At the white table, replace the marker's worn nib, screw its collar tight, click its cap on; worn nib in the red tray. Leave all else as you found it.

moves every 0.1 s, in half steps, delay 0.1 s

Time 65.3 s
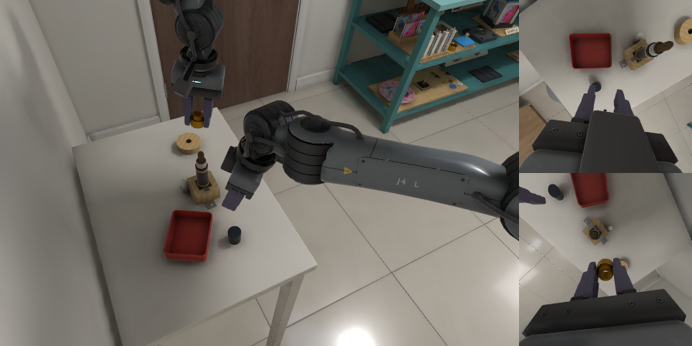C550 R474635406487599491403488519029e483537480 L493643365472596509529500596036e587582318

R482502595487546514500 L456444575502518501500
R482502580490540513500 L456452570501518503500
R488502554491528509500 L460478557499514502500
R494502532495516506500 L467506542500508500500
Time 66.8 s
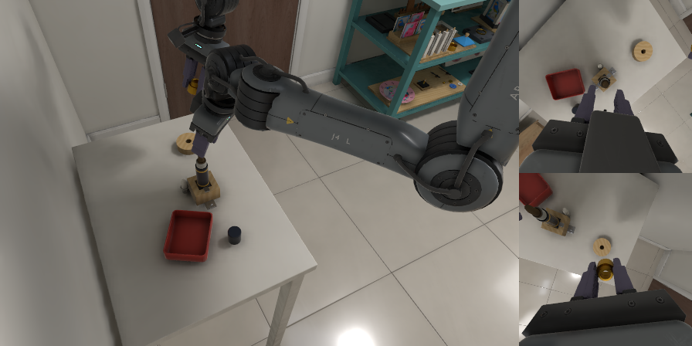C550 R471635426473596489416482551029e492536503 L481638383472595513543500590036e571585329

L493530501
L488538501
L489540504
L491534505
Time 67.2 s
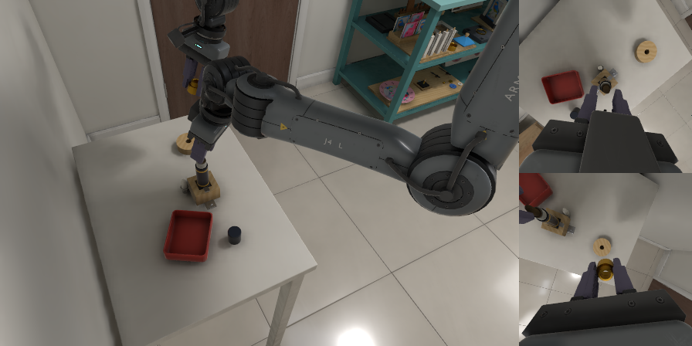C550 R471635426473596489416482551029e492536503 L478645384472595513543500590030e567584327

L494524504
hold
hold
L500500500500500500480
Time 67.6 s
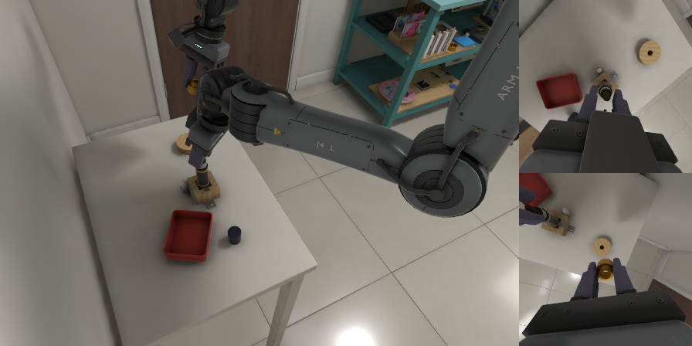C550 R471635426473596489416482551029e492536503 L477648384472595513543500590030e566584326

hold
hold
hold
hold
hold
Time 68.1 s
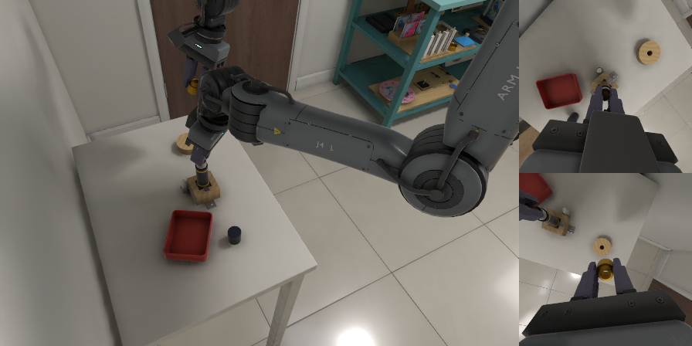C550 R471635426473596489416482551029e492536503 L477648384472595513543500590013e566584326

hold
hold
L501484498
L499466497
L499456493500498500500
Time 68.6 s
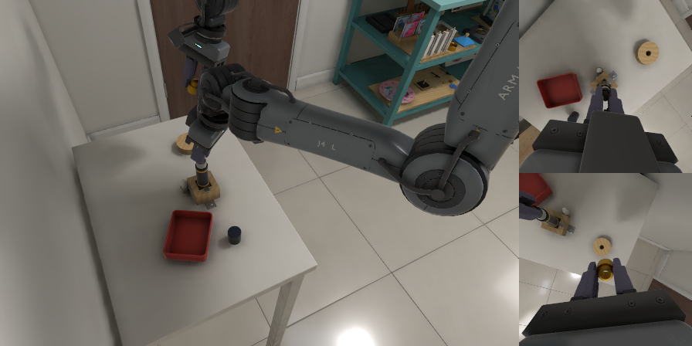C550 R471635426473596489416482551029e492536503 L478645384472595513543500590013e567584327

L497458483500494500500
L493484455500486500500
L489514424500478500500
L489534411500476500500
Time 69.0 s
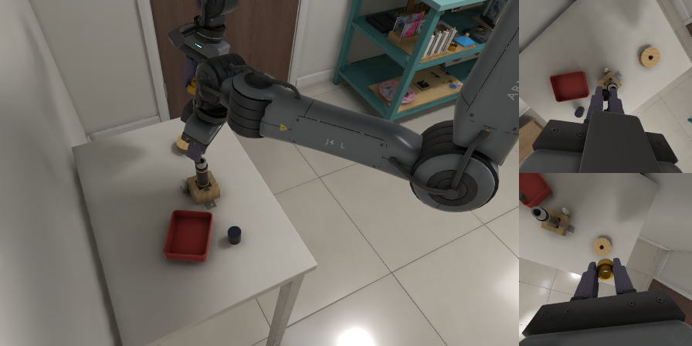C550 R470635426473596489416482551029e492536503 L476641374471595511533500594013e571585327

L488544413499476502500
L487548419499476502500
L488552426500478500500
L493552448500486500500e492496479
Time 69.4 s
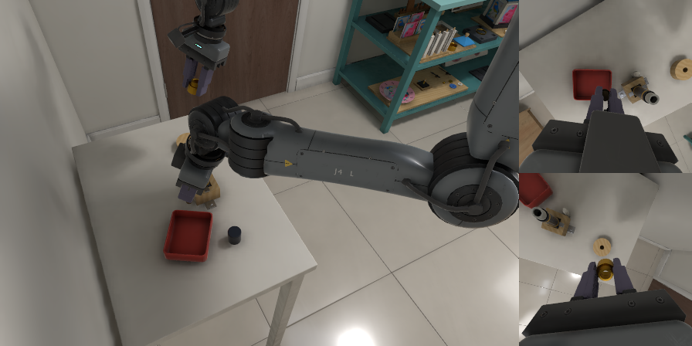C550 R471635426473596489416482551029e492536503 L473653355469595505515500599013e572584322

L497548470500492500500
L498536486
L499524497
L499512502
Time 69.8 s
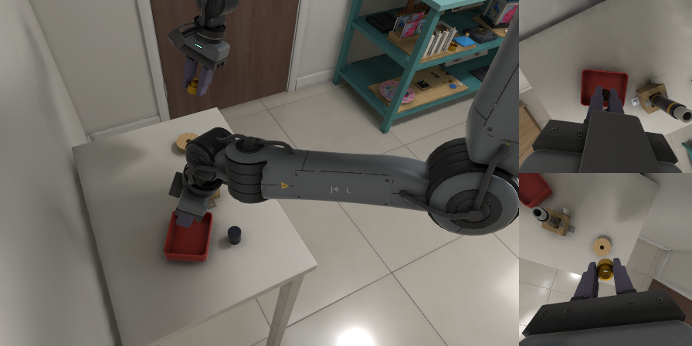C550 R471635426473596489416482551029e492536503 L473660352469595504512500599013e570583319

hold
hold
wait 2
L502516501
L503532499499500497500
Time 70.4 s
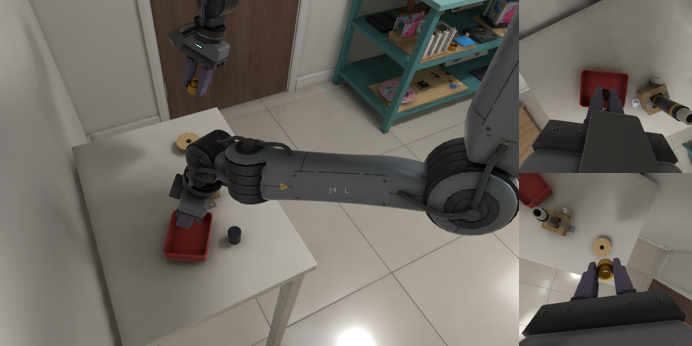C550 R471635426473596489416482551029e492536503 L473662352469595504513500599013e570583319

L501540498
L500540500
L502532501
L502522501501500498516
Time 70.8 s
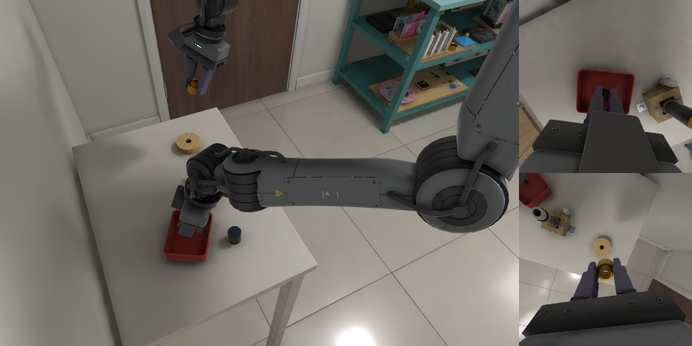C550 R471635426473596489416482551029e492536503 L473670352470595504513500599013e567583320

L498510499
L498502499
hold
hold
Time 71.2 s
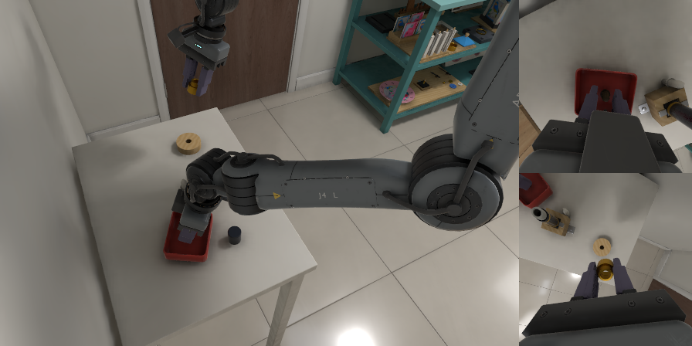C550 R471635426473596489416482551029e492536503 L473672352471596504512500599029e566583321

hold
hold
hold
hold
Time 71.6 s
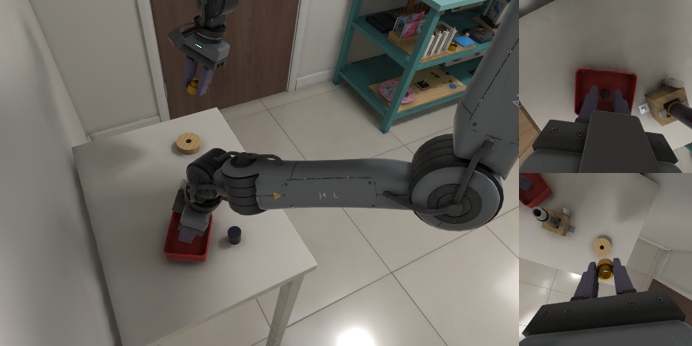C550 R471635426473596489416482551029e492536503 L473672352471596504512500599029e566583321

L503478499
L505456503500498500500
L503444512499492497500
L495440529500484491511
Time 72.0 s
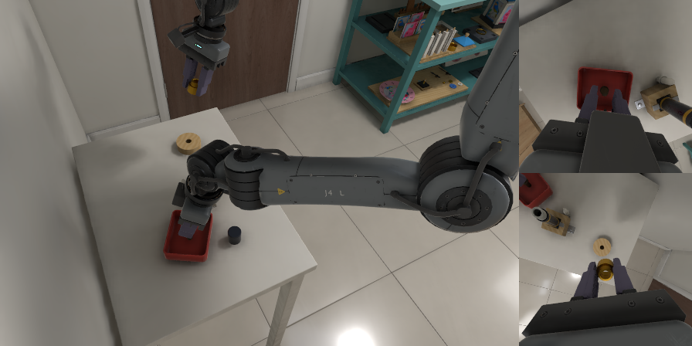C550 R471635426473596489416482551029e492536503 L474662354473596503508500600029e569583321

L481450560503470484500
L471466586504456478500
L469478600504448473500
L469486598504450473500
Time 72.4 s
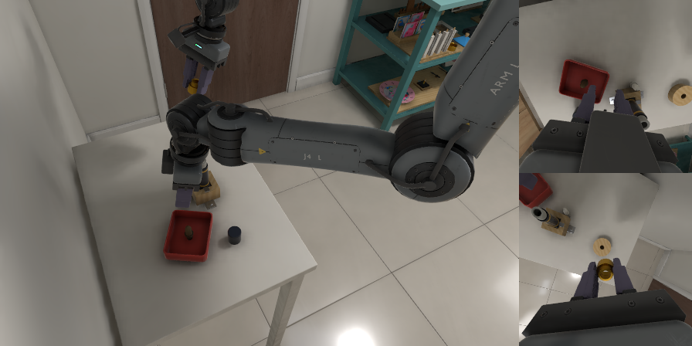C550 R471635426473596489416482551029e492536503 L468655373490599499474498597040e558584337

L475506581504460478500
L484524559501470483500
R501502498 L495530529500484491500
L498524508
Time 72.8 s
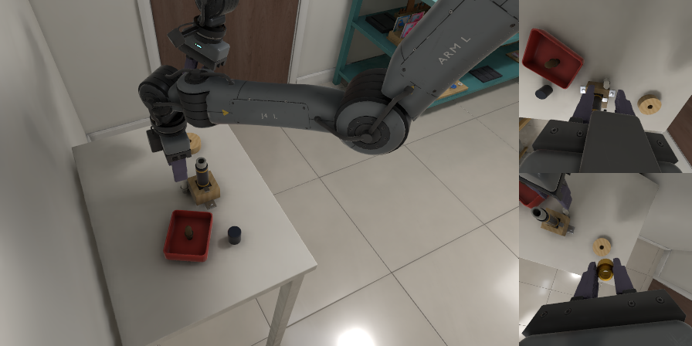C550 R470635426473596489416482551029e492536503 L465659383500600499457501590040e545580350

L501516498
hold
hold
hold
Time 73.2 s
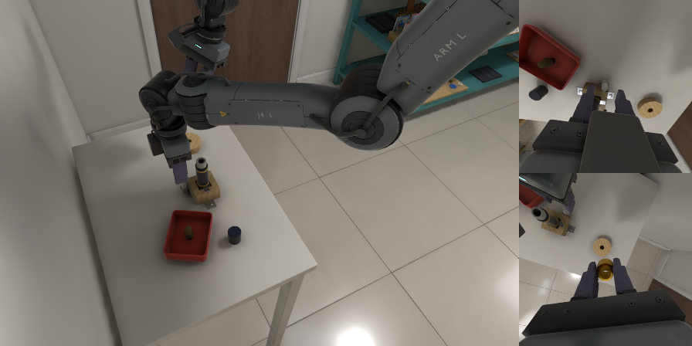C550 R471635426473596489416482551029e492536503 L465661383500600499457501590040e545580350

hold
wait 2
L501520498502500501488
L501540498
L501544498
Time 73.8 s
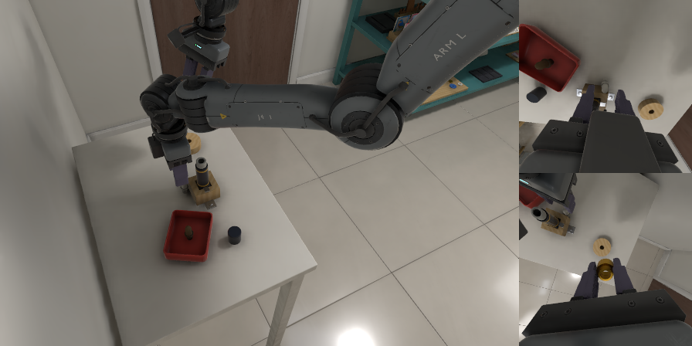C550 R471635426473596489416482551029e492536503 L465665383500600500457500590040e544580351

L498536499
L500530500
L500522500
L500512500
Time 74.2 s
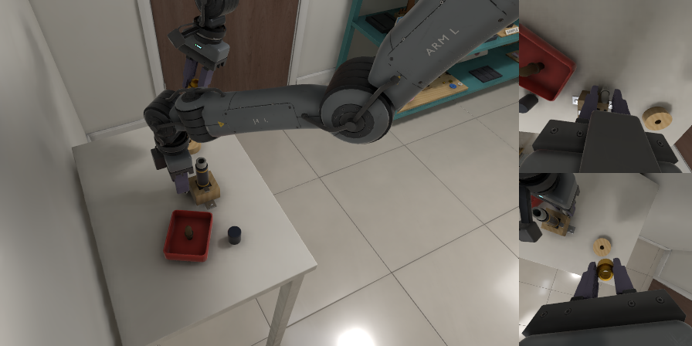C550 R471635426473596489416482551029e492536503 L465672383500600500457500590028e541578352

hold
hold
L502500501500500500482
hold
hold
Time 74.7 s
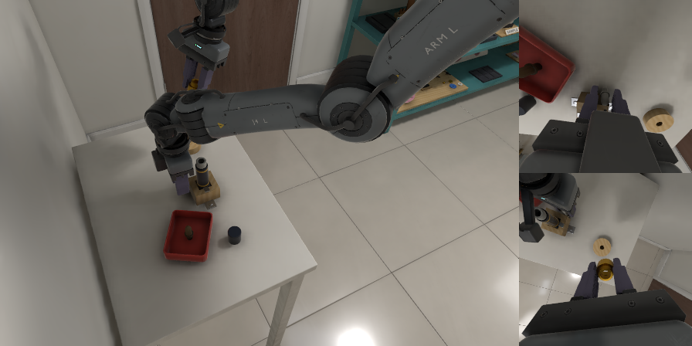C550 R471635426473596489416482551029e492536503 L465673383500600500457500590028e541578352

hold
hold
hold
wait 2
L496478498
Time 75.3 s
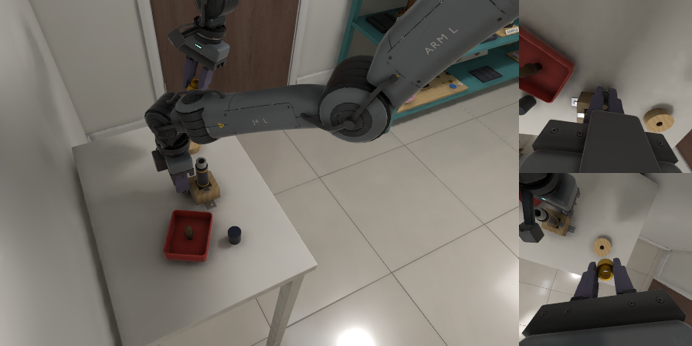C550 R471635426473596489416482551029e492536503 L465673383500600500457500590013e541578352

L495456497
L495444497
L497438496
L501422498
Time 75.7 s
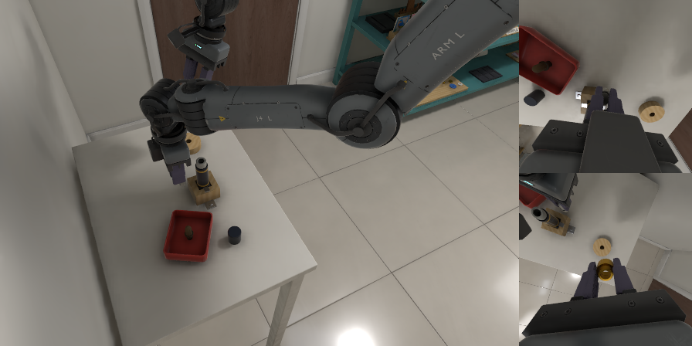C550 R471635426473596489416482551029e492536503 L464661382500600500457500590013e545580350

L509406500
L528402502
L545412503
L553452505
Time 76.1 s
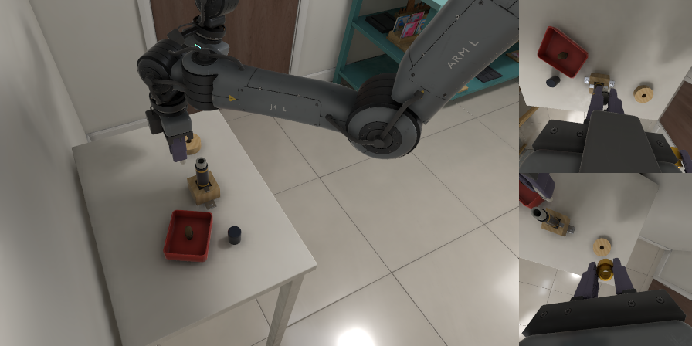C550 R470635426473596489416482551029e492536503 L470640383499600500457499590013e554583348

L548492505
L530516503
L510522502
L500516500
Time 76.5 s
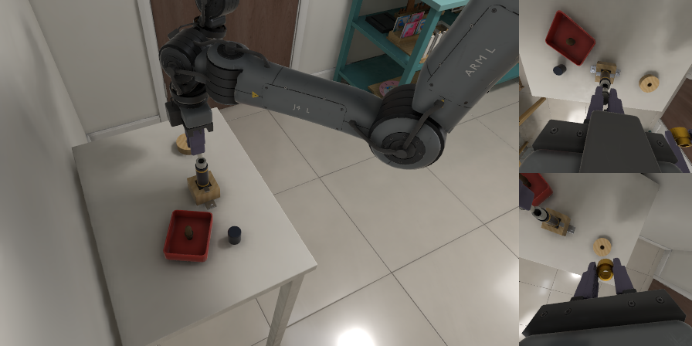C550 R471635426473596489416482551029e492536503 L477641383500600500457500590013e559584346

hold
hold
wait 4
L500504500
L499508502
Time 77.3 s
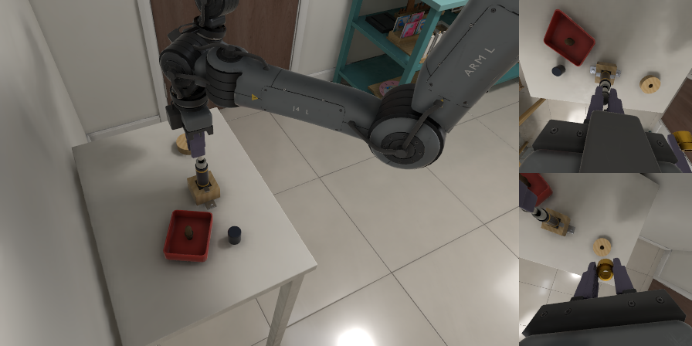C550 R471635426473596489416482551029e492536503 L476642383500600500457500590013e559584346

L499508502499498502500
L500508500
L501510498500500500500
L500510500
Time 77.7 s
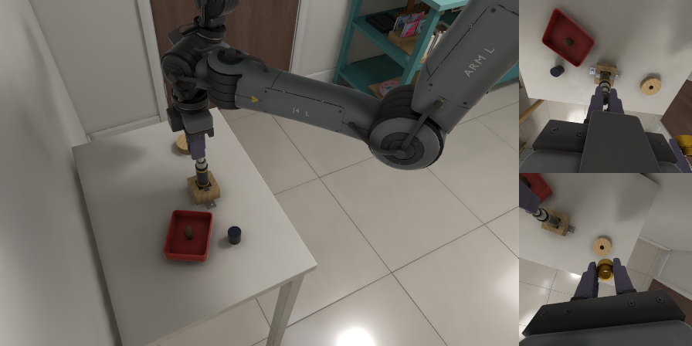C550 R471635426473596489416482551029e492536503 L476644383499600500457500590013e559584346

L499510502
L500510500
L500510500
L500510500
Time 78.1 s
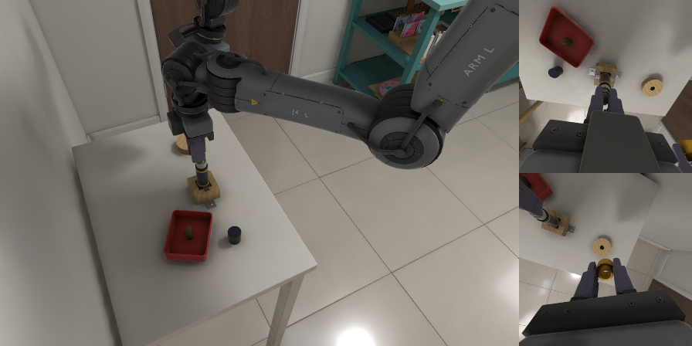C550 R471635426473596489416482551029e492536503 L476647383499600500457500590013e559584346

L500508500
L500510500
L500508500
hold
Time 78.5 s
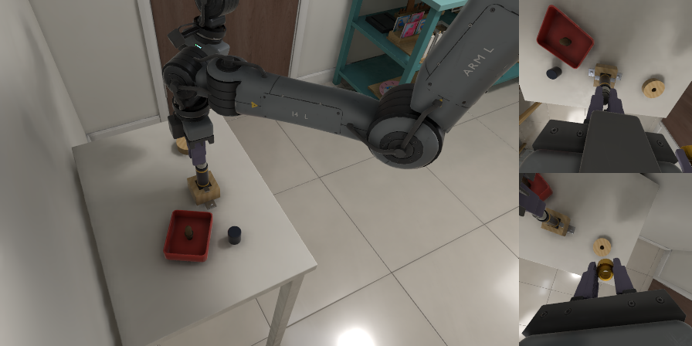C550 R471635426473596489416482551029e492536503 L476648383499600500457500590013e559584346

L500502500
hold
hold
L500502500500500500523
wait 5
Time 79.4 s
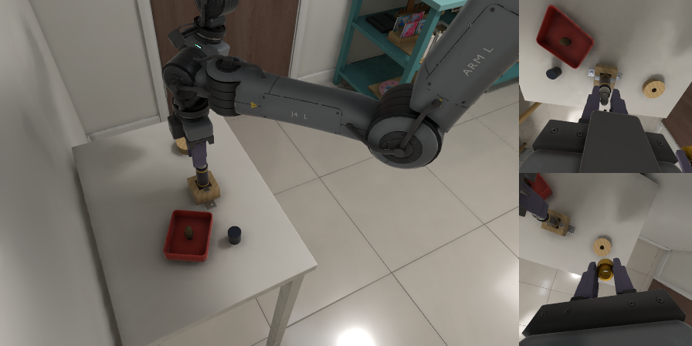C550 R471635426473596489416482551029e492536503 L476649383500600500457500590036e558584346

hold
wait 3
L500480500
L501460498
L506452492499504502500
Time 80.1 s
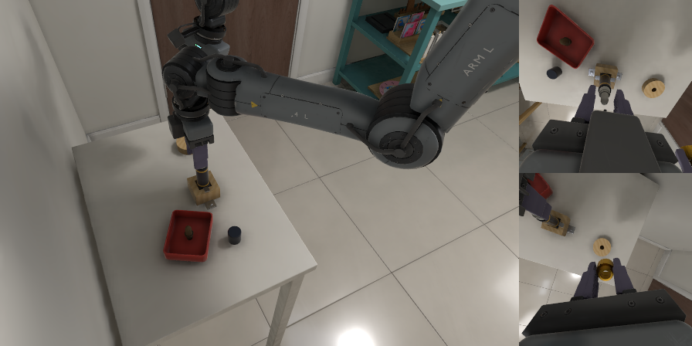C550 R471635426473596489416482551029e492536503 L476644383499600500457500590036e559584346

R502500496500498500500 L517456482498510504518
R504498478504488497500 L537482460498522510500
R509498453505478494500 L552512440497534516500
R516498424510466489500 L562530430499538517500
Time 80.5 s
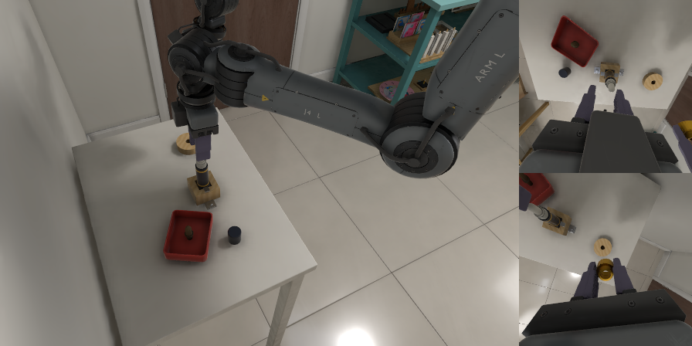C550 R471635423475596489413483546029e489537498 L482639377493600499468499595036e570586337

R520498410513456486500 L561538431499536517500
R518494405513452486500 L557540434496536518500e579482420
R517494402513452486500 L555544435496536518500e568472412
R519500403514452484500 L549554439500534515500e551468414
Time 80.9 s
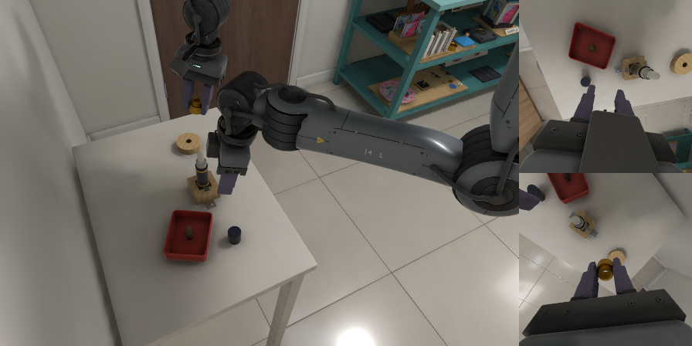C550 R475634403488599492401489513029e482537474 L495648362480598501497499600053e588582320

R517506411513454486500 L540562448499530513500e530468421
R512520433511466492500 L520562467498522510500
R507534457507478494500 L504558486499512506500
R504540482 L495542497
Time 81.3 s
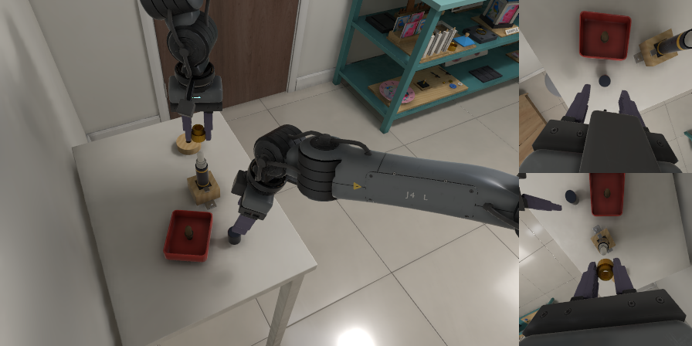C550 R478637385499600499402498482029e482538451 L502661352471596504516501599054e590577308

R502538496 L494526499
R500532500500500500500 L496512500
R499524502
R500512500
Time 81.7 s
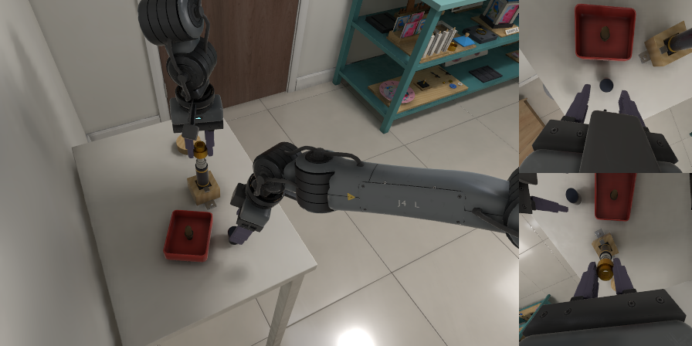C550 R478645384500600500402500480029e484541448 L501666352471596505517500599054e589578308

L499500502
hold
hold
hold
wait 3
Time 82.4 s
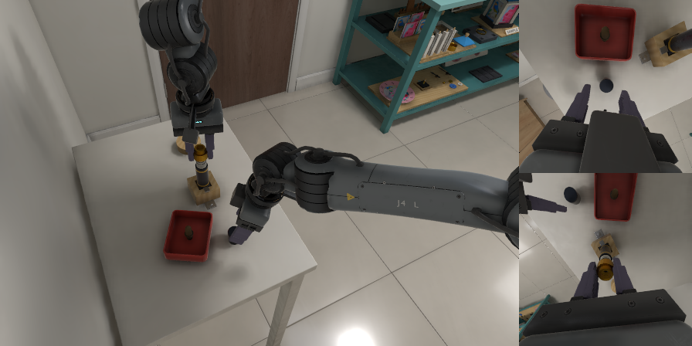C550 R478646384500600500402500480029e484541448 L500666352471596505517500599054e589578309

hold
R499502502
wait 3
R500502500
R498506499
R498510499
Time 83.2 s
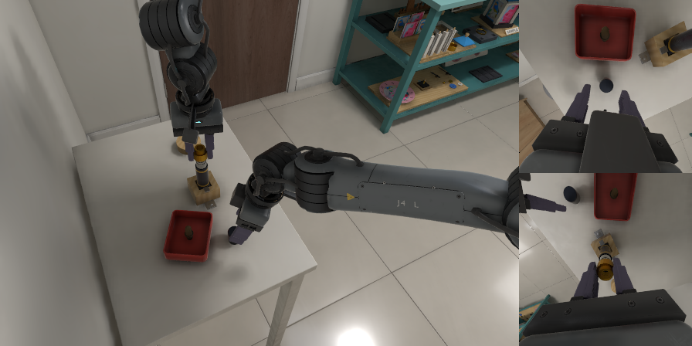C550 R478647384500600500402500480029e484541448 L500666352471596505517500599054e589578309

R500510500498500499500
R501510498
R500510500
R500510500
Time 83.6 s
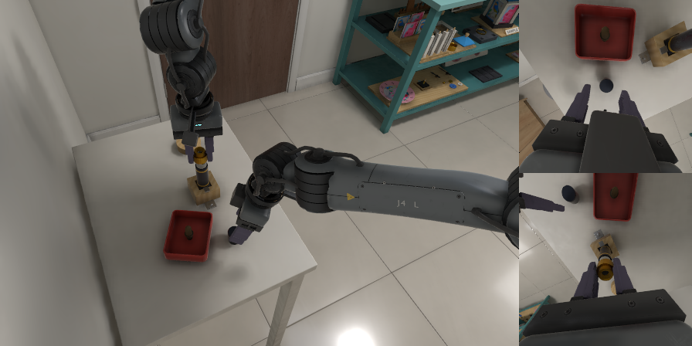C550 R478649384500600499402500480029e485543448 L500666352471596505517500599054e589578309

R500510500
R500500500
hold
hold
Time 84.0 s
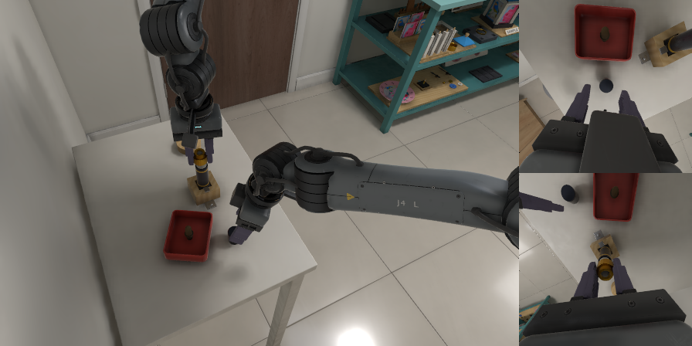C550 R478649384500600499402500480029e485543448 L500666352471596505517500599054e589578309

hold
hold
hold
hold
R500502500
R500504500
R500506500
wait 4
R501506503
R502506501
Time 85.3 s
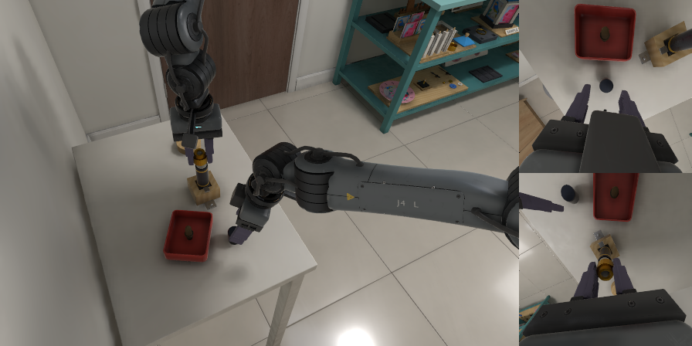C550 R478649384500600499402500480029e485543448 L500666352471596505517500599054e589578309

R503506499
R501506498
hold
R499506497
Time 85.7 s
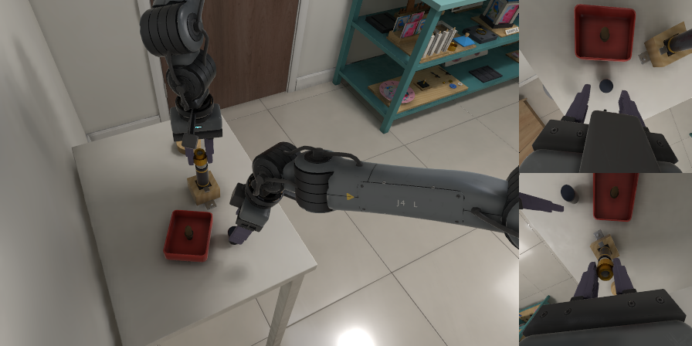C550 R478650384500600499402500480029e485543448 L500666352471596505517500599054e589578309

R498506499
R498504499
R497504501
hold
R498506504
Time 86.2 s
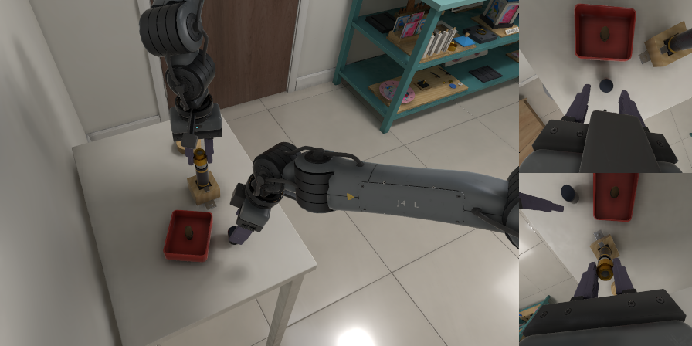C550 R478650384501600499402500480029e485543448 L501666352471596505517500599054e589578309

hold
R500504504
R502506505
hold
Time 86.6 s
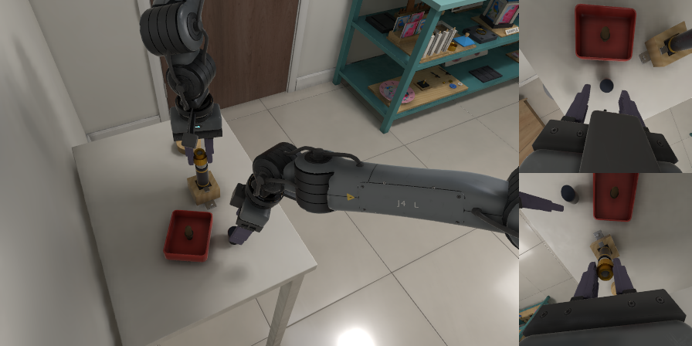C550 R478649384500600499402500480029e485543448 L500666352471596505517500599054e589578309

R505506504
R505506503
hold
R506508501
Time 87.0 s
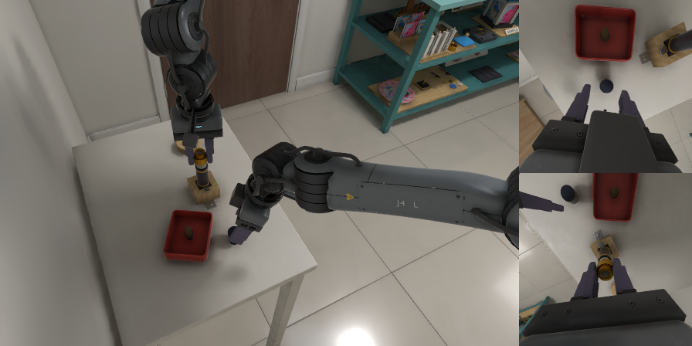C550 R478649384500600499402499480029e485543448 L500666352471596505517500599054e589578309

R507508499
R505508498
R504508495
R504506495
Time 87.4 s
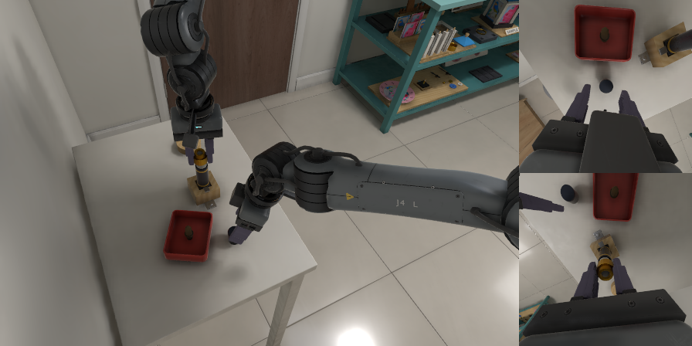C550 R478649384500600499402500480029e485543448 L500666352471596505517500599054e589578309

R505506494
R502506496
R499502497
R499502497500498500500
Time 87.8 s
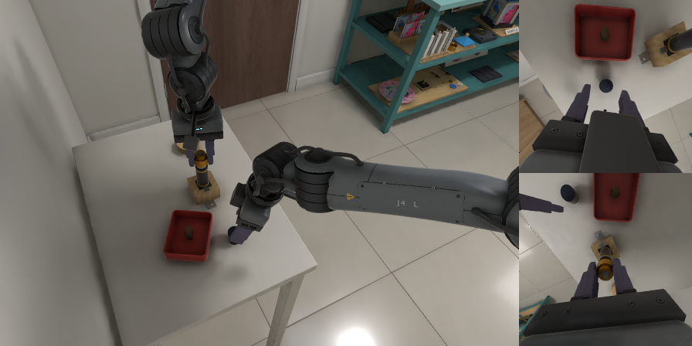C550 R478650384500600499402500480029e485543447 L501666352471596505517500599054e589578309

R498504499
R500506500500500500500
R500506500
R498506499
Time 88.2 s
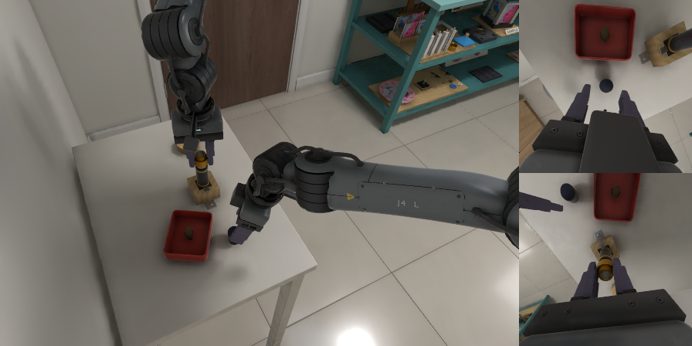C550 R478651384500600500402500479029e486543447 L500666352471596505517500599054e589578309

R500508500
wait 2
R501508503
hold
R501506503503500499500
R500500500500500500500
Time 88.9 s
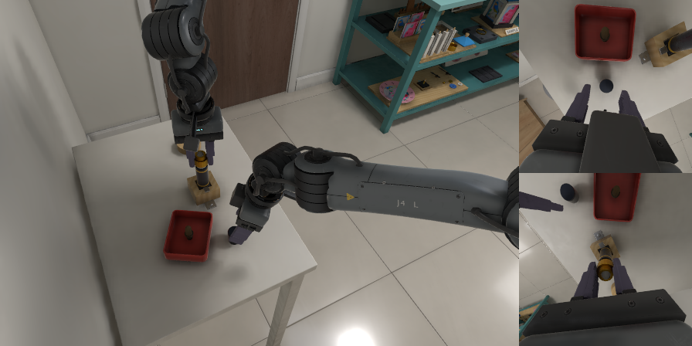C550 R478651384500600500402500479029e486543446 L500666352471596505517500599054e589578309

hold
hold
hold
hold
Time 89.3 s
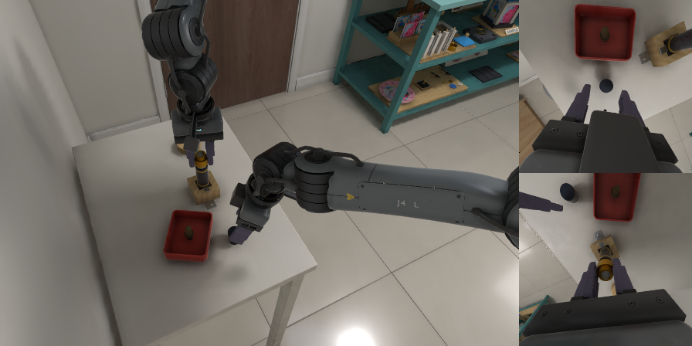C550 R478651384500600500402500479029e486543447 L500666352471596505517500599054e589578309

R500500500498546499500
R500502500499594497500
R500502500499608497500
R500502500499608497500
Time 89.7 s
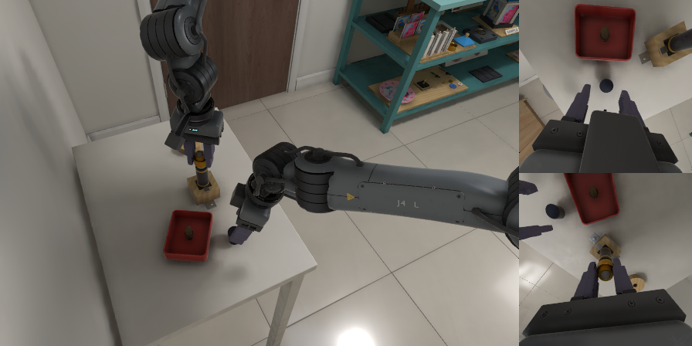C550 R478651384499600500410500544029e488548449 L500666352471596505517500599054e589578309

R500504500499608497500
R500504500499610497500
R499504502498610499500
R501504503498610499500
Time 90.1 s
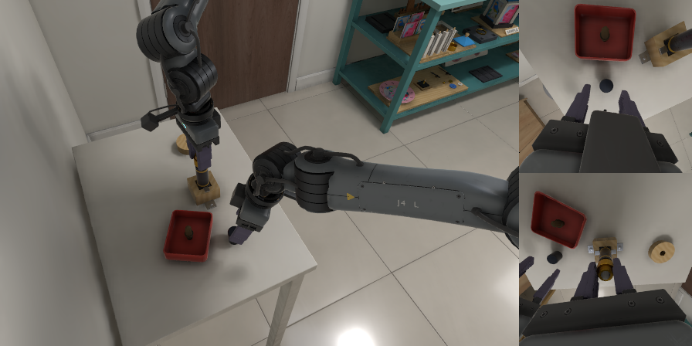C550 R478651384500600500462500593029e493555451 L501666352471596505517500599054e589578309

R502504501498610499500
R502504501498608499500
R502504501498608499500
R502504501498610499500
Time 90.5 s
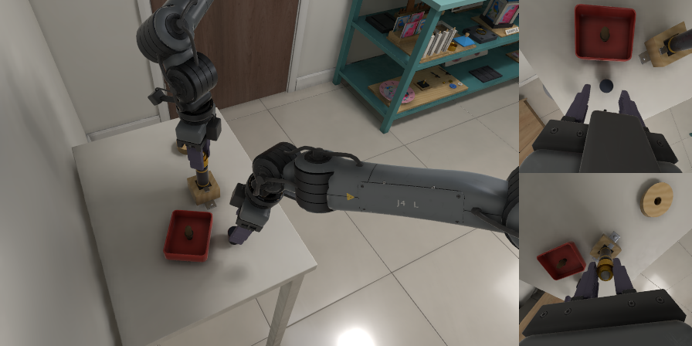C550 R478651384500600500553500585029e499561452 L500666352471596505517500599054e589578309

R502504501498610499500
R502504501498608499500
R502504501500608500500
R502504501500610500500
